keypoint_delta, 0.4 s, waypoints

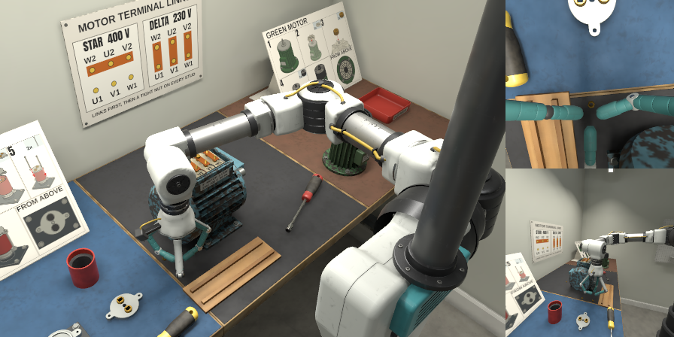R -122 913 712, 1 100 0, -16 0 99, 19, tips 0 -16 168, 14 8 167, -13 8 167. Base. Camera 947, 3 65 76, 100 -5 0

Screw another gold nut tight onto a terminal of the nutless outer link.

R502556507499500496498500504t500500500i500500500m500500500 B500500500
